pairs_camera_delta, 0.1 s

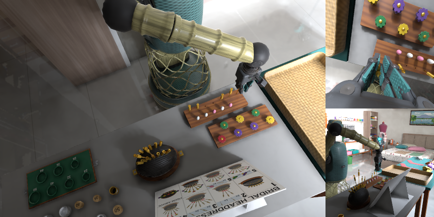R 358 -98 973, 12 40 91, -93 36 -4, 11. Base. Camera 1001, -13 -42 -90

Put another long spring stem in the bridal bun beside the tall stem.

position x=-1 y=-5 z=-12 rotation rx=-0.1 ry=+0.0 rz=+0.0 grip=-11 | base forward=+0 left=+0 turn_left=+0.0
